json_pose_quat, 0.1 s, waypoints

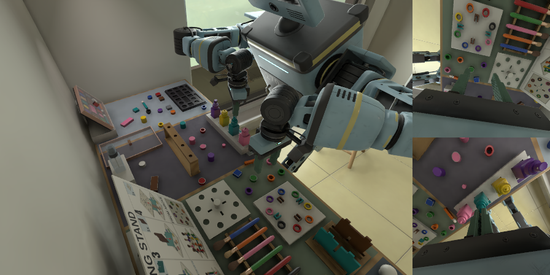R 331 9 141, 0 0 -100, -34 -94 0, 4. L 410 303 172, 0 0 -100, 100 10 0, 48. Base. Camera 728 602 666, -30 -67 -68, -90 43 -3
{"right": {"position": [0.331, 0.009, 0.141], "rotation": [0.002, -0.985, 0.171, -0.001], "gripper": 0.004}, "left": {"position": [0.410, 0.303, 0.172], "rotation": [0.000, -0.673, -0.740, 0.001], "gripper": 0.048}, "base": [0.000, 0.000, 0.000]}

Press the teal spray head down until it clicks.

{"right": {"position": [0.331, 0.009, 0.127], "rotation": [0.003, -0.984, 0.177, 0.003], "gripper": 0.007}, "left": {"position": [0.410, 0.303, 0.173], "rotation": [0.001, -0.673, -0.740, -0.002]}}
